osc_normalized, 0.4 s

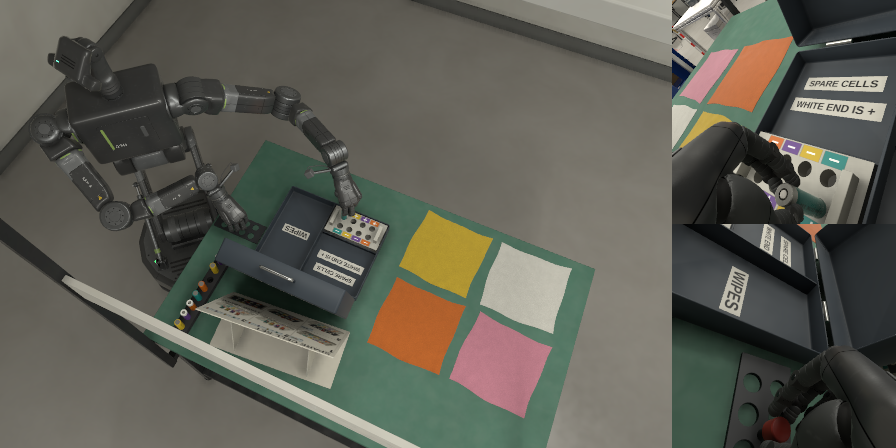R 318 256 844, 0 0 -100, 89 46 -1, 21, tips 15 21 125, 22 56 126, 4 57 126, -12 51 122, -28 53 109. L 410 614 899, 0 0 -100, -99 -15 0, 13, tips 15 -32 124, 24 -59 126, 6 -60 125, -10 -43 56, -22 -42 51. Base. Camera 1252 339 2564, -43 12 -90, 30 95 -1

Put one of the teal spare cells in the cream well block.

[0.001, -0.002, -0.004, 0.000, 0.000, 0.000, -0.02, -0.001, -0.027, -0.004, 0.000, 0.100, 0.000, 0.000, 0.089, -0.002, -0.001, 0.122, 0.000, 0.002, 0.135, 0.002, -0.005, 0.003, -0.018, 0.000, 0.000, 0.000, 1.00, 0.000, 0.000, 0.000, 0.000, 0.000, 0.000, 0.000, 0.000, 0.000, 0.000, 0.000, 0.000, 0.000, 0.000, 0.000, 0.000, 0.000, 0.000]
